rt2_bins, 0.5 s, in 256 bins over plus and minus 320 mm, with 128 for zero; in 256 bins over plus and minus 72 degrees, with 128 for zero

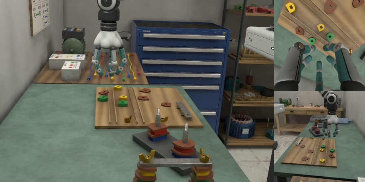R 663 -130 142, -1 1 -100, 27 96 1, 46, tips 0 -30 147, 29 -10 146, 18 26 147, -19 25 147, -30 -10 147. Base. Camera 671 1071 451, -9 -95 -31, -100 9 4

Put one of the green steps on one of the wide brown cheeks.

0 133 117 103 128 128 126 182 128 128 128 128 128 128 128 128 128 128 128 128 128 128 128 128 128 128
